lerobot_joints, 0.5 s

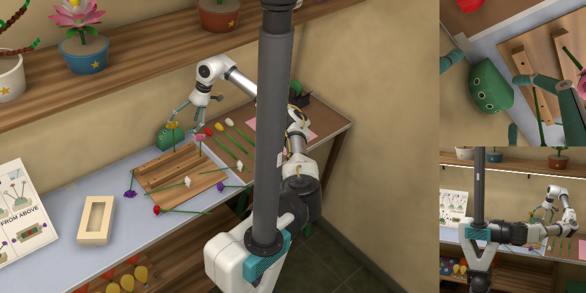R joints 78 51 -51 72 -99 97 74, 672 -310 104, 13 23 -97, -54 83 13, 105, tips 0 -85 199, 5 3 199, -74 43 199. Torso joints 257. Base. Camera -251 414 1152, 51 -50 -70, -66 -75 5
{"j1.pos": 77.9, "j2.pos": 50.8, "j3.pos": -51.1, "j4.pos": 71.5, "j5.pos": -98.8, "j6.pos": 97.5, "j7.pos": 73.8, "grip.pos": 60, "thumb_x.pos": 0.0, "thumb_y.pos": -85.4, "thumb_z.pos": 199.4, "index_x.pos": 5.1, "index_y.pos": 2.9, "index_z.pos": 199.1, "middle_x.pos": -73.8, "middle_y.pos": 42.5, "middle_z.pos": 199.1, "t1.pos": 257.1, "forward.pos": 0.0, "left.pos": 0.0, "turn_left.pos": 0.0}

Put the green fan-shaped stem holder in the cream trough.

{"j1.pos": 82.4, "j2.pos": 41.7, "j3.pos": -55.8, "j4.pos": 63.8, "j5.pos": -105.1, "j6.pos": 99.8, "j7.pos": 75.0, "grip.pos": 60, "thumb_x.pos": 0.0, "thumb_y.pos": -85.2, "thumb_z.pos": 199.4, "index_x.pos": 4.9, "index_y.pos": 2.6, "index_z.pos": 199.0, "middle_x.pos": -74.4, "middle_y.pos": 42.6, "middle_z.pos": 199.6, "t1.pos": 257.1, "forward.pos": 0.0, "left.pos": 0.1, "turn_left.pos": 0.0}
